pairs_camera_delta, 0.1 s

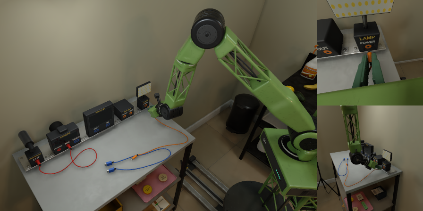R -56 16 1453, -51 -3 86, 74 -52 42, 10. Base. Camera 1000, 7 -76 -65

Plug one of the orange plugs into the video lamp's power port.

position x=+0 y=-1 z=+1 rotation rx=+0.0 ry=+0.0 rz=-0.1 grip=-10 | base forward=+0 left=+0 turn_left=+0.0
